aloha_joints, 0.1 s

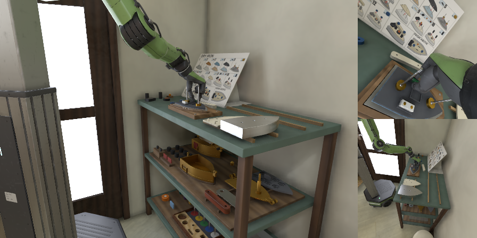R joints -5 32 82 -52 54, 434 -460 854, 1 -5 -100, 71 -70 4, 6, tips 15 33 124, 15 62 126, 6 45 66, -10 41 59. Torso joints 873. Base. Camera -637 -700 1050, 92 28 -26, 29 -96 -1
[-0.080, 0.560, 1.425, -0.907, 0.944, 0.06, 0.015, 0.033, 0.124, 0.015, 0.062, 0.126, 0.006, 0.045, 0.066, -0.010, 0.041, 0.059, 0.873, 0.000, 0.000, 0.000]

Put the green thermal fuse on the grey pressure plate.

[-0.081, 0.562, 1.430, -0.912, 0.946, 0.08, 0.015, 0.031, 0.125, 0.015, 0.062, 0.126, 0.006, 0.045, 0.066, -0.010, 0.041, 0.059, 0.873, 0.000, 0.000, 0.000]
